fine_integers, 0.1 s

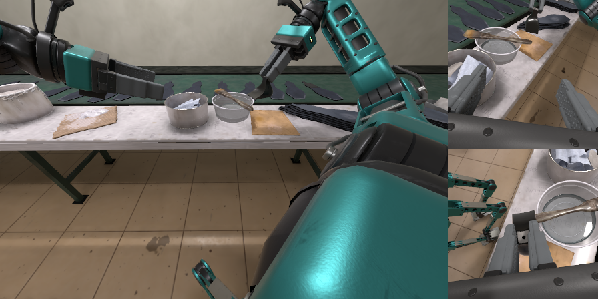R 335 -473 156, 20 64 -74, 95 -30 0, 17. L 443 -194 171, -28 -88 -39, -95 30 0, 94. Camera 99 -60 276, 53 -54 -65, -71 -70 0
33463,-47297,15591,-20862,-15365,-8034,1743,44330,-19365,17066,12213,-16688,8084,9354

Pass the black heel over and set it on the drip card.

32890,-48422,15492,-20861,-15391,-8015,0,44338,-19336,17059,12216,-16686,8085,9354
